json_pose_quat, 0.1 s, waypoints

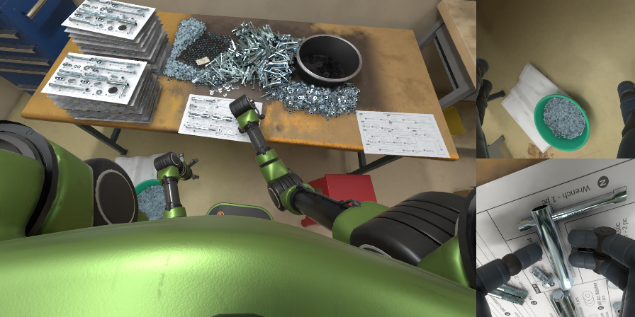R 574 20 757, 0 0 -100, -97 25 0, 23, tips 0 -21 129, 12 19 130, -12 19 130. L 358 300 640, 48 14 -87, -62 -65 -45, 126, tips 0 75 145, 12 -74 147, -12 -74 147. Camera 88 7 1533, 36 4 -93, 11 -99 0
{"right": {"position": [0.574, 0.020, 0.757], "rotation": [0.003, 0.611, -0.792, 0.000], "gripper": 0.023, "thumb": [0.000, -0.021, 0.129], "index": [0.012, 0.019, 0.130], "middle": [-0.012, 0.019, 0.130]}, "left": {"position": [0.358, 0.300, 0.640], "rotation": [0.164, -0.885, 0.387, -0.200], "gripper": 0.126, "thumb": [0.000, 0.075, 0.145], "index": [0.012, -0.074, 0.147], "middle": [-0.012, -0.074, 0.147]}}

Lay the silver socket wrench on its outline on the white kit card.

{"right": {"position": [0.573, 0.021, 0.770], "gripper": 0.024}, "left": {"rotation": [0.163, -0.886, 0.386, -0.201]}}
